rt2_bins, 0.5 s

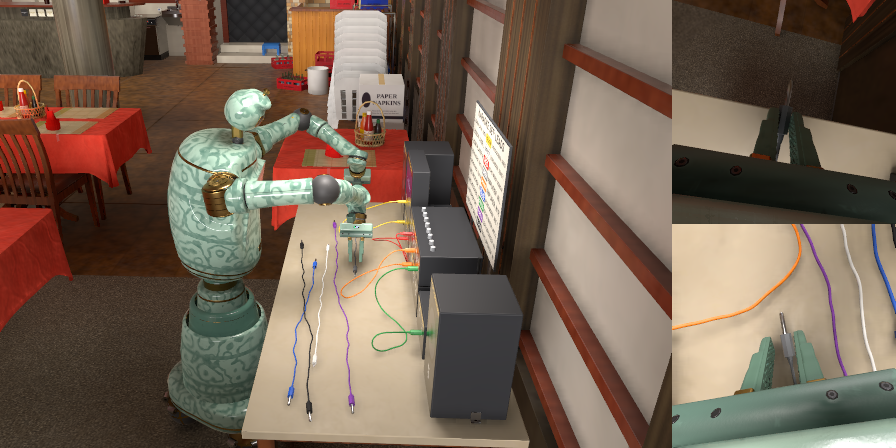R 501 -103 49, -1 -51 -86, -100 0 1, 24. L 503 482 61, 0 50 -87, 100 -1 0, 14. Base. Camera 503 -1852 1013, -4 90 -43, 100 4 0

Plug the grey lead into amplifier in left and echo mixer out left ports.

0 127 129 104 128 128 128 200 128 128 128 128 128 128 255 128 128 128
